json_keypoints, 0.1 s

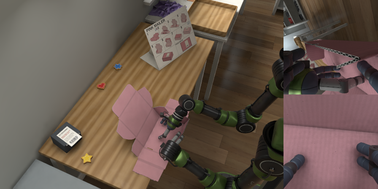R 573 -16 802, 48 4 -88, 18 -98 5, 80, tips 0 -50 145, 12 48 147, -12 48 146. L 478 58 853, -2 -87 -50, 44 44 -78, 81, tips 0 50 145, 12 -48 147, -12 -48 147. Base. Camera 291 892 2156, 27 -61 -75, -91 -41 0
{"right": {"points": [515.1, -20.2, 907.3, 563.7, 33.8, 799.4, 581.3, -64.9, 804.7], "thumb": [0.0, -49.6, 145.4], "index": [11.5, 47.5, 146.7], "middle": [-11.5, 48.3, 146.2]}, "left": {"points": [479.8, 162.3, 912.8, 500.0, 80.8, 813.3, 455.4, 36.1, 892.0], "thumb": [0.0, 50.1, 144.7], "index": [11.5, -47.6, 146.8], "middle": [-11.5, -48.4, 146.7]}, "base": [0.0, 0.0, 0.000]}

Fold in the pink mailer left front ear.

{"right": {"points": [515.9, -22.9, 895.8, 563.2, 31.4, 788.2, 580.5, -64.3, 791.5], "thumb": [0.0, -47.6, 146.3], "index": [11.5, 47.9, 146.7], "middle": [-11.5, 45.6, 147.7]}, "left": {"points": [468.9, 150.3, 905.0, 485.2, 67.6, 805.9, 440.1, 25.1, 884.7], "thumb": [0.0, 49.2, 145.7], "index": [11.5, -47.7, 146.7], "middle": [-11.5, -48.9, 146.5]}}
